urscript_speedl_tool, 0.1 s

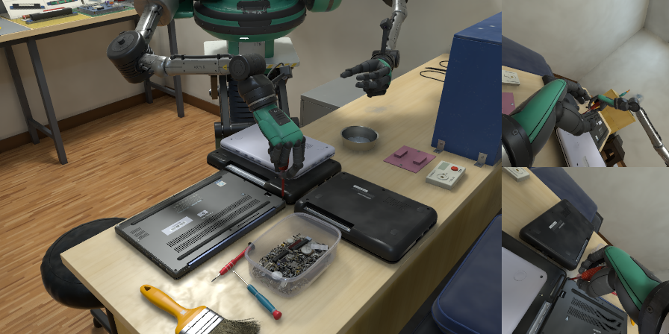R 57 487 803, -8 100 -1, 72 5 -69, 10, tips 16 33 124, 24 58 125, 7 58 124, -10 43 56, -22 42 51. L 239 377 1042, -89 2 -46, -46 3 89, 42, tips 15 -18 124, 23 -75 126, 6 -75 125, -10 -40 66, -21 -39 60. Base. Camera 584, -1 51 86, 100 2 0

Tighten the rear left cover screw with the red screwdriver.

speedl(in_tool([0.000, 0.000, 0.000, 0.13, 0.07, 0.85]), a=5) # right
rq_move(253) # right
set_thumb([0.000, 0.000, 0.000]) # right
set_index([0.000, 0.000, 0.000]) # right
set_middle([0.000, 0.000, 0.000]) # right
set_ring([0.000, 0.000, 0.000]) # right
set_little([0.000, 0.000, 0.000]) # right
speedl(in_tool([0.000, 0.000, 0.000, 0.00, 0.00, 0.00]), a=5) # left
rq_move(143) # left
set_thumb([0.000, 0.000, 0.000]) # left
set_index([0.000, 0.000, 0.000]) # left
set_middle([0.000, 0.000, 0.000]) # left
set_ring([0.000, 0.000, 0.000]) # left
set_little([0.000, 0.000, 0.000]) # left
set_base([0.000, 0.000, 0.00])
